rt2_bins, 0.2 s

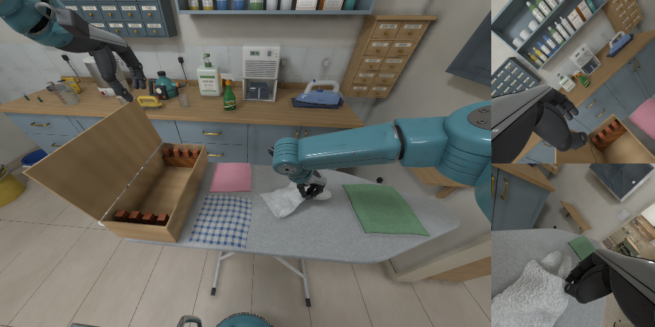R 481 -155 958, 0 0 -100, 31 -95 0, 0, tips 16 43 123, 21 56 125, 5 49 122. L 502 302 1267, 20 -1 -98, -98 -1 -20, 36, tips 15 -21 124, 21 -72 126, 4 -72 125. Base. Head 6 43. Camera 140 8 1398, 73 7 -68, 10 -99 0

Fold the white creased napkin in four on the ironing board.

0 128 128 129 128 128 128 255 128 128 128 129 127 128 128 128 128 128 128 128 128 128 128 159 128 128 128 128 128 128 128 128 128 128 128 128 128 128
